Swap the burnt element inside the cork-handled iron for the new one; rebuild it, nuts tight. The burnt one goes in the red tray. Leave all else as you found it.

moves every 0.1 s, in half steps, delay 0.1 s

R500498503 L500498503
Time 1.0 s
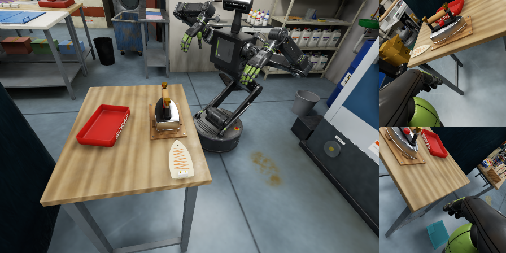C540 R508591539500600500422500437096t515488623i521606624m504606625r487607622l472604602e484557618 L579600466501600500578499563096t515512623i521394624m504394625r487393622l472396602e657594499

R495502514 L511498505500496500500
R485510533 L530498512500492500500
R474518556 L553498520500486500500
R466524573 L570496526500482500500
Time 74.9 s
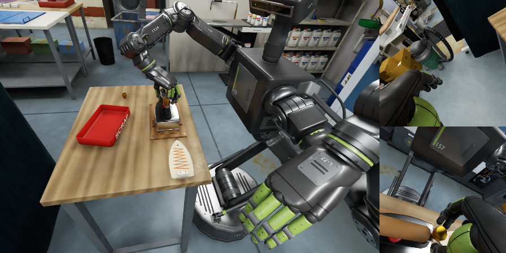C540 R481598404500600501595500470033t515523624i524570625m506570626r490540566l479539560e489538473 L539577289500600500589500546096t515512623i521394624m504394625r487393622l472396602e603589289

R503496503499610501500
R503496503499610501500
R504498504499606501500
R504498504499588501500e550452540
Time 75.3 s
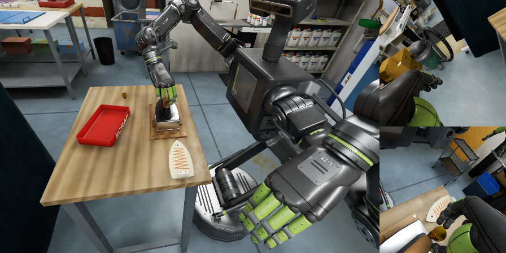C540 R482598404501600501543501410033t515523624i524570625m506570626r490540566l479539560e498528489 L539577289500600500589500546096t515512623i521394624m504394625r487393622l472396602e603589289

R503498503499562501500
R501498501499532501500
hold
hold
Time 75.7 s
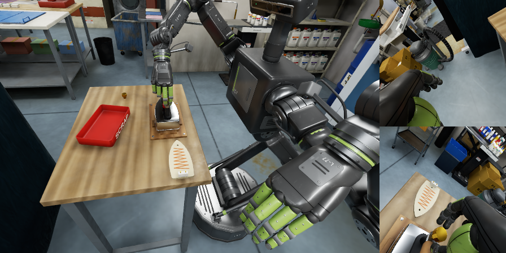C540 R482598404500600500514500401033t515523624i524570625m506570626r490540566l479539560e504523492 L539577288500600500589500546096t515512623i521394624m504394625r487393622l472396602e603589289

R500498503500500500500t500505500i500496500m500495500
R500498503
Rt500505500i500495500m500494500
Rt500505500i500495500m500495500
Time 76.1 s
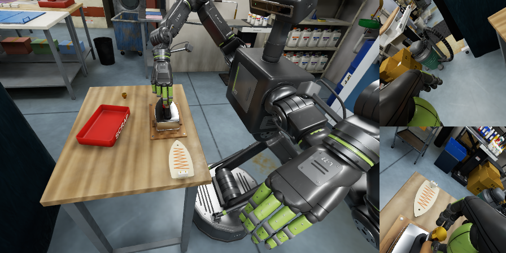C540 R482598404500600500514500401023t515527625i524566625m506565626r490540566l479539560e504523492 L539577289500600500589500546096t515512623i521394624m504394625r487393622l472396602e603589289

Rt500501500i500501500m500499500
Rt500506498i500499499m500497498r500500499l500500499
Rt501513496i499496498m500494497r500500497l500500497
Rt501517495i499493498m500492497l501500497
Rr500500497
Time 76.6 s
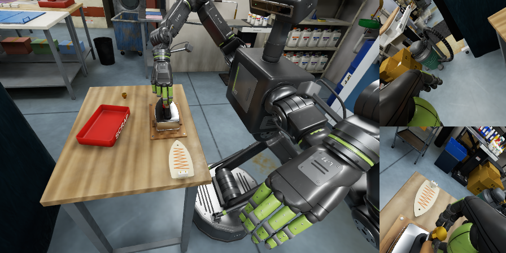C540 R482598404500600500514500401019t515530624i523564624m506564625r490540564l479539557e504523492 L539577289500600500589500546096t515512623i521394624m504394625r487393622l472396602e603589289

R501498501500498500500i499493499m500492497r500500497l501501497
R501498501500492500500r500500497
R500498503500474500500r500500497l500500498
R500500503500452500500i499494498r500500497l500500498
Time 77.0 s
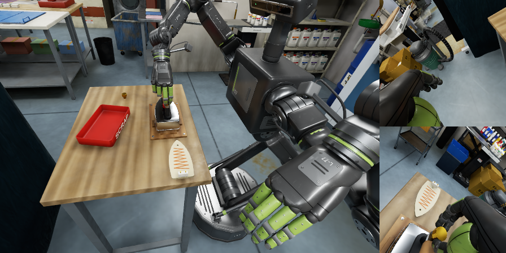C540 R482598404500600500523500403019t515530624i523563625m506563625r491540561l479540554e502525492 L539577289500600500589500546096t515512623i521394624m504394625r487393622l472396602e603589289

R499500501500422500500
R499500501500396500500t501516495r500501497l500501498
R499500501500386500500
R500500500500384500500
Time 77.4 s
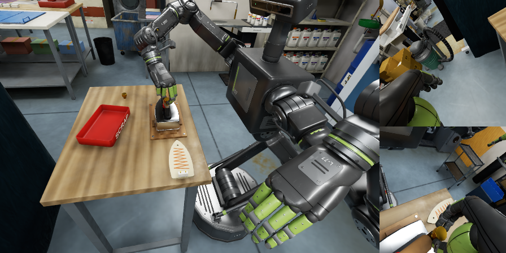C540 R482598404500600500581500441019t516530624i523564625m506563625r491541557l479540552e490538483 L539577289500600500589500546096t515512623i521394624m504394625r487393622l472396602e603589289

R501500501500384500500r499501499l500501499
R501500501501382501500e488524397
R501500501501384501500
R501500501501384501500r500502499
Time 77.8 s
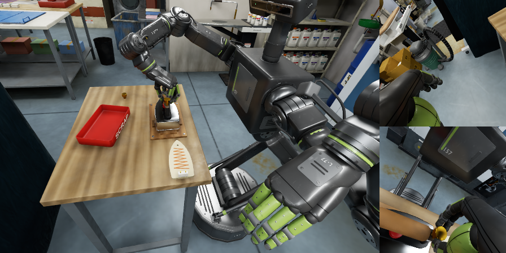C540 R481598404500600499597500524019t516530624i523564625m506563625r490542556l478541551e486544463 L539577288500600500589500546096t515512623i521394624m504394625r487393622l472396602e603589289

R501500501501386501500e517494428
R501498501501384501500e534464436
R501498501501382501500e539454454
R503498503501384501500
